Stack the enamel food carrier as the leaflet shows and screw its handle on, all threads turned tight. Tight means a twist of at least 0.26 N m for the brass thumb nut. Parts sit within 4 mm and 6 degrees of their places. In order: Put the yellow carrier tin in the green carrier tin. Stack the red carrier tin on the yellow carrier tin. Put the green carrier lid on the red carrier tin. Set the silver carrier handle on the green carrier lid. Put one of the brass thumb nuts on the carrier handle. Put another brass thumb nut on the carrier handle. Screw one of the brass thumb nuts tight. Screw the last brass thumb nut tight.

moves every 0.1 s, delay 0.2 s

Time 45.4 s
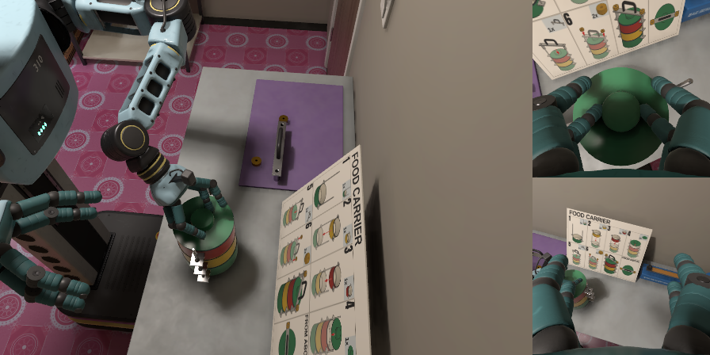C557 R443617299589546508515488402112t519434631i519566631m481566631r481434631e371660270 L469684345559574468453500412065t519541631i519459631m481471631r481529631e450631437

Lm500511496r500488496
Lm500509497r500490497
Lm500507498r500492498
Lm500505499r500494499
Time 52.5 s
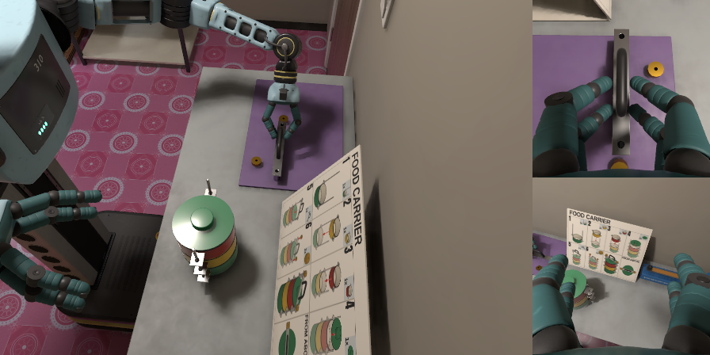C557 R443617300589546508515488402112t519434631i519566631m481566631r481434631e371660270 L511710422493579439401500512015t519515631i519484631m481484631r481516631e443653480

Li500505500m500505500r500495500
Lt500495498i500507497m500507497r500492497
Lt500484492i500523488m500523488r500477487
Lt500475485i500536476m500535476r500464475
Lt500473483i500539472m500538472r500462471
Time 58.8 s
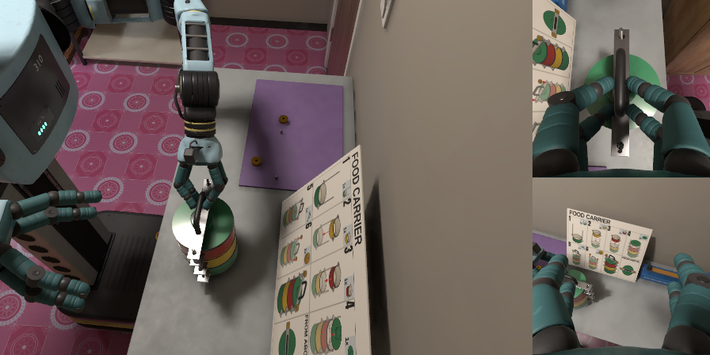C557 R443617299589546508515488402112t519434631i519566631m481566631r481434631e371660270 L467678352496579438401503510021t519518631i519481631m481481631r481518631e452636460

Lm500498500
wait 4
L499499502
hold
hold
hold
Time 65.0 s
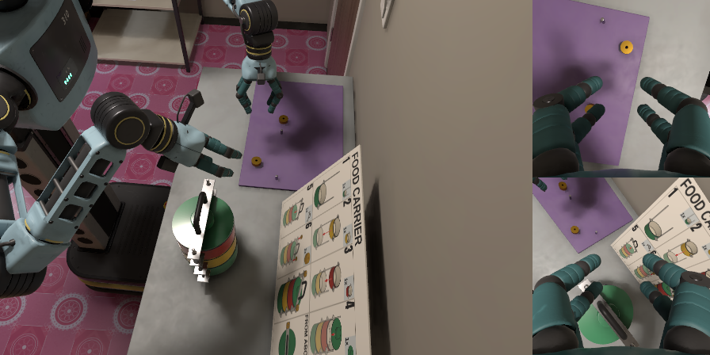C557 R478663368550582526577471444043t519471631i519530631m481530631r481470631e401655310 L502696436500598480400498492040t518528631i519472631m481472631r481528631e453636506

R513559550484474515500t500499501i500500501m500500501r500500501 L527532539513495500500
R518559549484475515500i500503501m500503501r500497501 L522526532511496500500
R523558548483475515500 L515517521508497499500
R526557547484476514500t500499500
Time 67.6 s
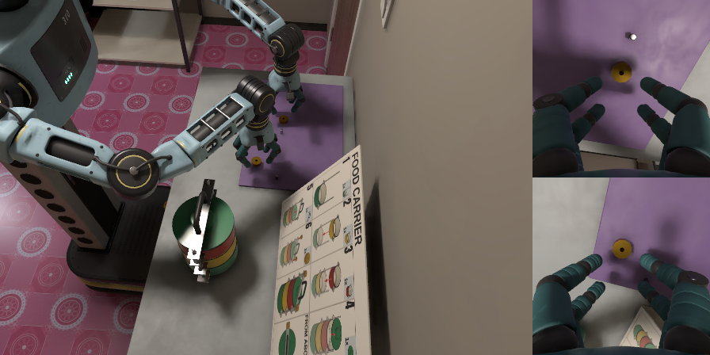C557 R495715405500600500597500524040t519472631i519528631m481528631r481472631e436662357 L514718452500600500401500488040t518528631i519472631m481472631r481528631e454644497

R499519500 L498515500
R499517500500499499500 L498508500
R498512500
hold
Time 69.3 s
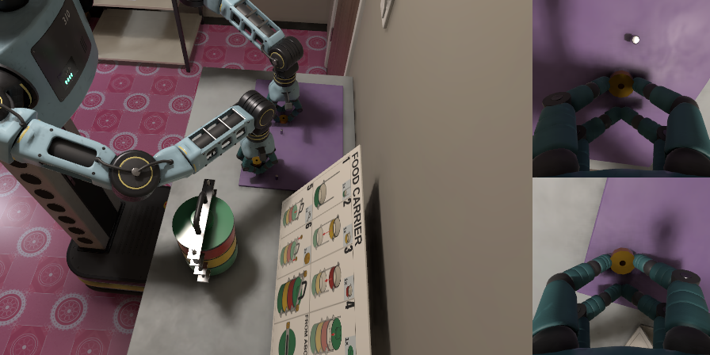C557 R495724405500600500596500528019t519484629i519519631m481505625r481495626e435665358 L514724452500600500401500489019t518517629i519482630m481495625r481505625e454647496

R497473497i500466482m500483490r500517490 L497475499
R494466494 L493468497
R489459486500501500500 L486463492t501475488i500539476m500524484r500476484
R483453477500503500500 L477460486500499500500
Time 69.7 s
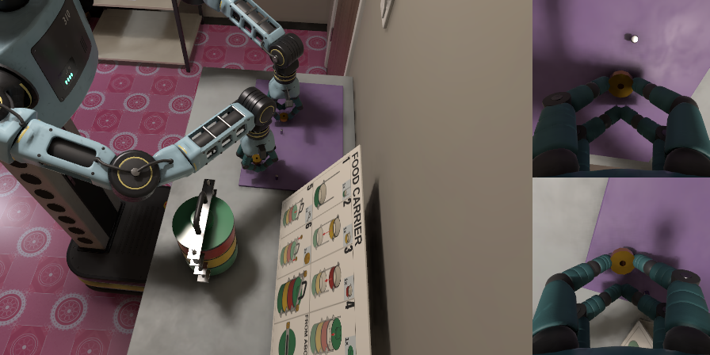C557 R495719405500600500596500528019t519484629i519519631m481505626r481495626e435663355 L514719452500600500401500489019t518517629i519482630m481495626r481505626e454644498

R478449469 L469456481t500476489i500538478m500523485r500478485e500474512
R474446464500504501500e492475458 L464453477e500473510
R473444461e490463454 L460451476500498501500t500477490i500537479m500522486r500479486
R472443461500504501500e488455455 L459450475t500478490i500536479m500521486
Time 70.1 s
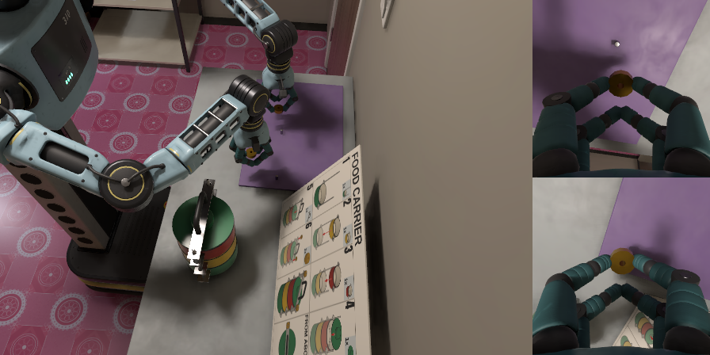C557 R490704398501600501597499525019t519484630i519519631m481505626r481495626e433658344 L507706448501600500401501488019t519517629i519482630m481495626r481505626e454636503

R471443461500504501500i500468482m500484490r500516490e484455458 L459450475r500480487
R471443461500504502500e480453461 L459450475500499501500i500535480m500520487
R472445463500504502500e479456467 L459451475500498501500e499485496
R474449465e478461472 L459451475e499478490
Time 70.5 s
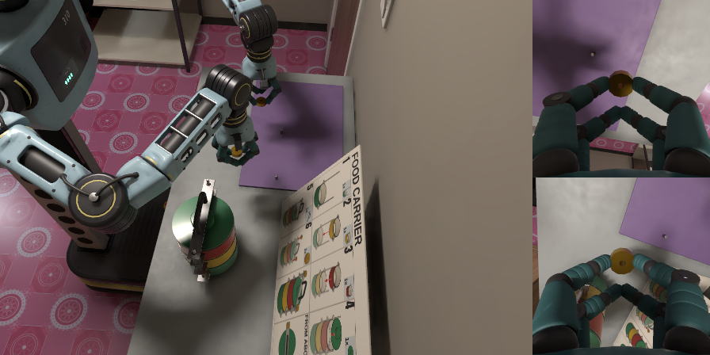C557 R482685385502600501598498521019t519484630i519519631m481505626r481495626e428644328 L494690439501600500401501487019t519517629i519482630m481495626r481505626e453628504

R478456470500503502500e480470479 L461453477
R482464476e483477484 L464457479501499501500
R487474483500502501500e488483490 L469463482
Re494491495 L475469485500499501500t500479491r500481488
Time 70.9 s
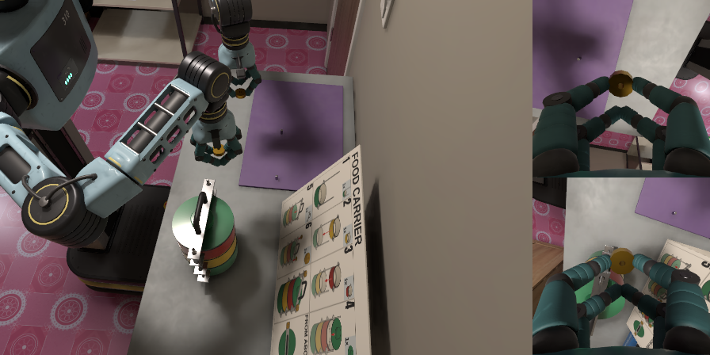C557 R473668373501600501598499518019t519483630i519519630m481505626r481495626e421633320 L480673430501600500401501485019t519517629i519482630m481495626r481505626e452621502

L482479489
R498498500 L489487494
hold
hold
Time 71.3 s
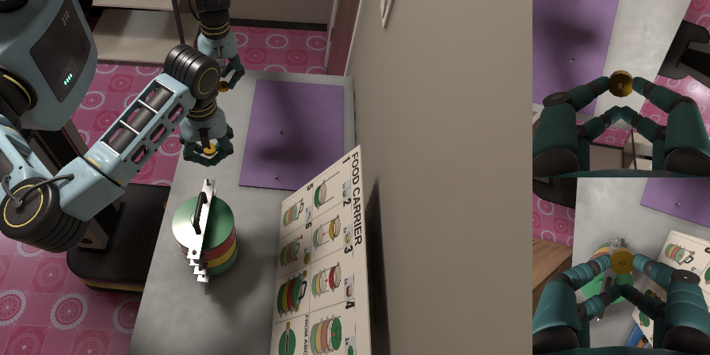C557 R472665370500600501599500517019t519483630i519519630m481505626r481495626e419631318 L474665426500600500401500484020t519517629i519482630m481495626r481505626e452616499

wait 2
L499500501
hold
R499499502 L500500502
Li501534481m500519488
Ri500467481 L499500502
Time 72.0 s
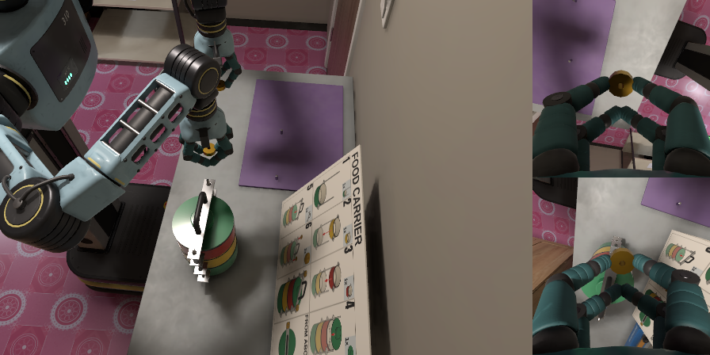C557 R472665370500600501599500517019t519483630i519519630m481505626r481495626e419631318 L473665426500600500401500484020t519517629i519482630m481495626r481505626e452616499

hold
hold
hold
B500497500
B500489500
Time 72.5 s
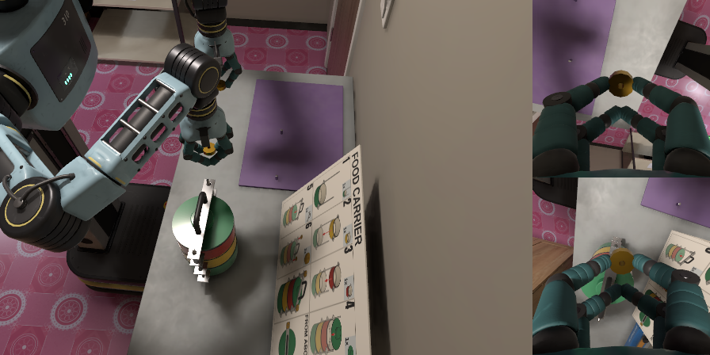C557 R472665371500600501599500517019t519483630i519519630m481505626r481495626e419631318 L473665426500600500401500484020t519517629i519482630m481495626r481505626e452616499

B500477500
Li501535481 B500465501
Li501535481 B500455501
Li501535481 B500447500
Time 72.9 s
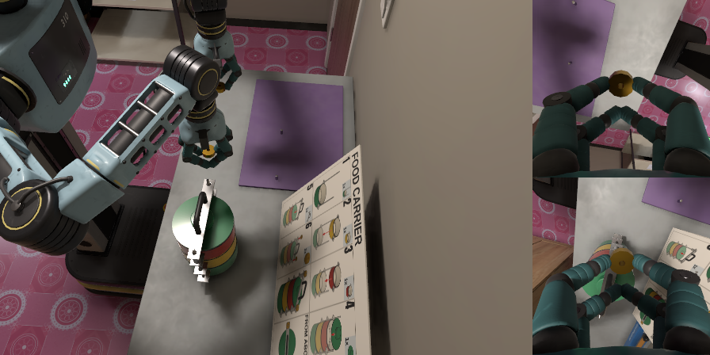C557 R471664366500600500599500517019t519483630i519519630m481505626r481495626e419631310 L473665421500600499401500484020t519517629i519482630m481495626r481505626e451616491

Li501534481 B500443500
Li501534481 B500442501
Li501534481 B499444501
Li501534481 B499449501
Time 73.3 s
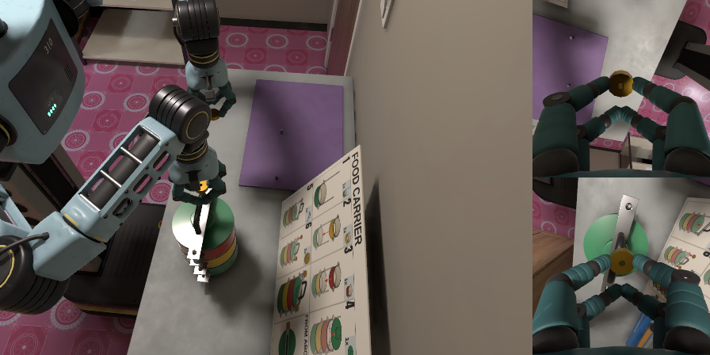C557 R468665338500600501599500517019t519483630i519519630m481505626r481495626e416631286 L470665394500600500401500484020t519517629i519482630m481495626r481505626e448616468

Li502534481 B500457500
Li502534481 B500466500
Li502535481 B500478500
Li502535480 B500490501
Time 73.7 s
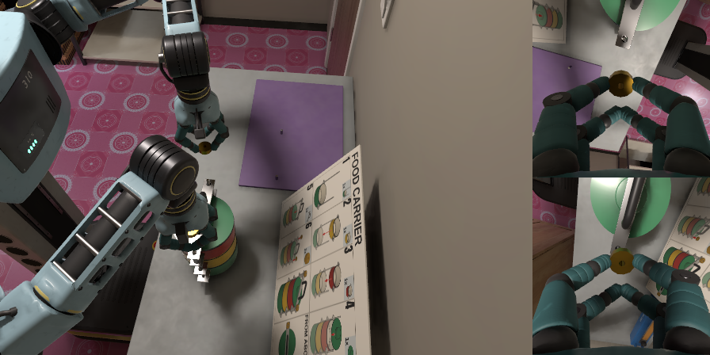C557 R466665321500600501599500517019t519483630i519519630m481505626r481495626e414630268 L468665376500600500401500484020t519517629i519482630m481495626r481505626e446616449

Rt500518493 Li502534480
Li502534480
Li502535480
Ri500468482m500484491r500516491 Li502535480
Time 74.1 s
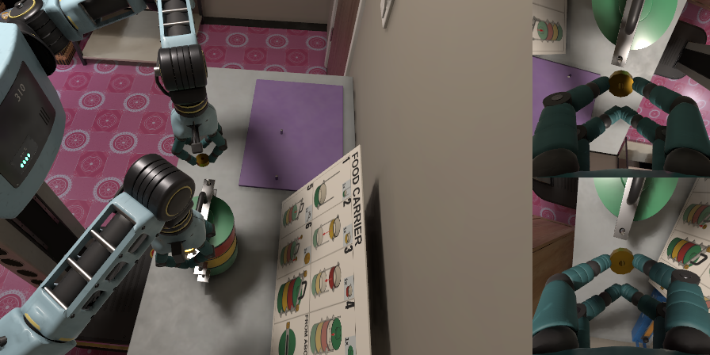C557 R466664318500600501598500517019t519483630i519518630m481505626r481495626e414630265 L468665374500600500401500484020t519517629i519482630m481495626r481505626e445616447

Rt500518492i500469483m500485491r500515491 Li502535480
Ri500470484 Li502535480
Rm500486492r500515492 Li502535480
Li502535480
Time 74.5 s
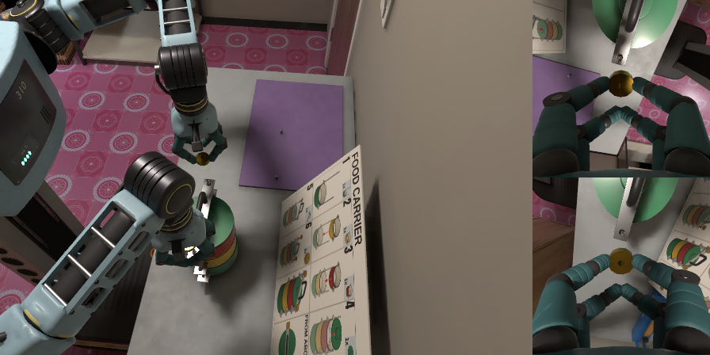C557 R466665317500600501598500517020t519482630i519518630m481505626r481495626e414631265 L467665373500600500401500484020t519517629i519482630m481495626r481505626e445616446

Li502535480
Li502535480
Li502535480
Li502535480
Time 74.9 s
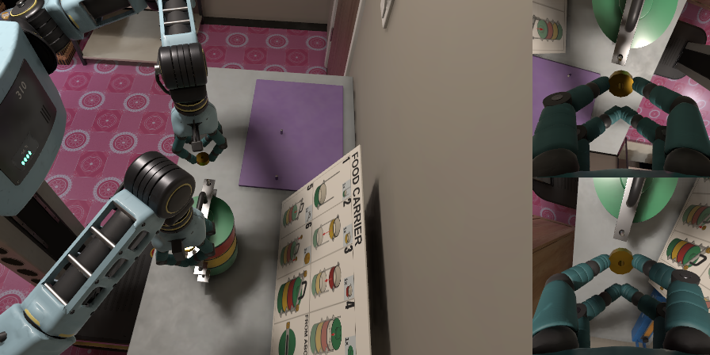C557 R466665318500600501598500517020t519482630i519518630m481505626r481495626e414631265 L467665373500600500401500484020t519517629i519482630m481495626r481505626e445616446

R499500501 L499500501i502535480
R499507502 L499507502i502535480
R499516502 L500516502i502535480
R500523503499501500500 L500522503i502535480
R500524503 L500524503i502535480
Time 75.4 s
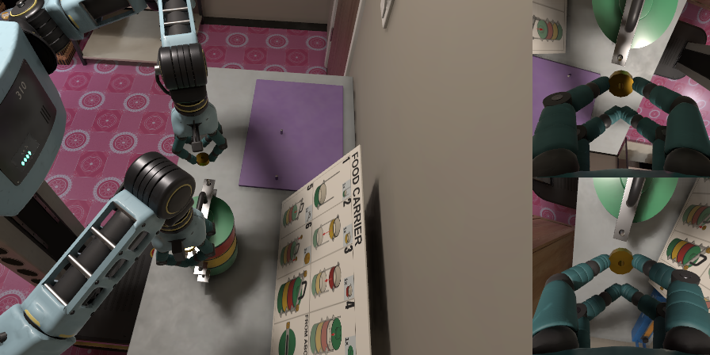C557 R466667318500600501598500517020t519482630i519518630m481505626r481495626e414631265 L467667373500600500401500484020t519517629i519482630m481495626r481505626e446617447

R499518502 L499517503i502535480
L499510502i503535480
R498503501 Li503535480
Li503535480
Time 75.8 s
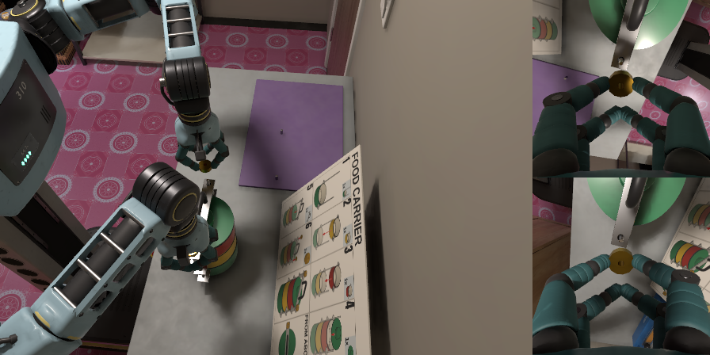C557 R466673318500600500599500517020t519482630i519518630m481505626r481495626e414634265 L468673374500600500401500483020t519517629i519482630m481495626r481505626e446620448

Lt499480492i503535480
Li503535480
R500499502500498500500 L499499500500497500500i503535480
R500500504500493500500 L498500498500492500500t500479491i503534481r500482489
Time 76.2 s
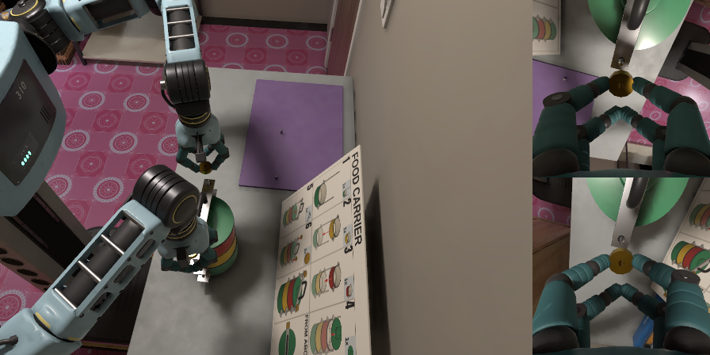C557 R466673318500600500599500516020t519482630i519518630m481505626r481495626e414634265 L468674374500600500401500484020t518518630i519482630m481495626r481505626e446620448

R500501506500487500500 L498501496500487500500i503533481
R501503507500483500500 L497502495500483499500t501480492i503533482m500518489
R501503508500481500500 L497502495500481499500i503533482r500483489
R501503508501481500500 L497502494500480499500i503532482
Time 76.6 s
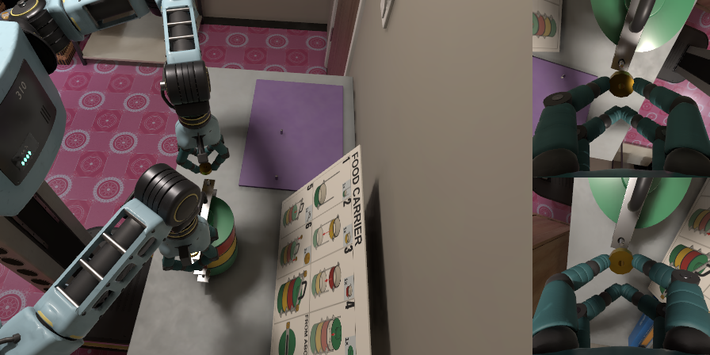C557 R467674320500600500597500525020t519482630i519518630m481505626r481495626e415634266 L468674373500600500403500474020t518518630i519482630m481495626r481505626e446620446

R501503507501483499500 L497501494499480500500i503532482r500483490
R500504506501486499500 L497501494499480500500i503532482
R500504505500491500500 L497502495500482500500i503532483m500517490
L497504496500486500500i503532483
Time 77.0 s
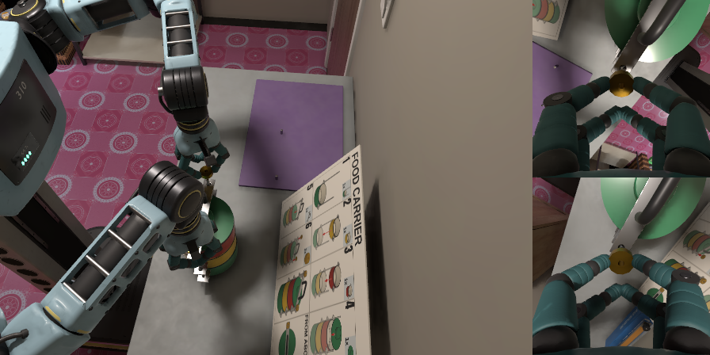C557 R467675322500600501589499546020t519482630i519518630m481505626r481495626e416635267 L467675371500600500413500451020t519518630i519482630m481495626r481505626e447620445

L498504498500490500500i503532483
Li503532483
Li503532483
Li503532483
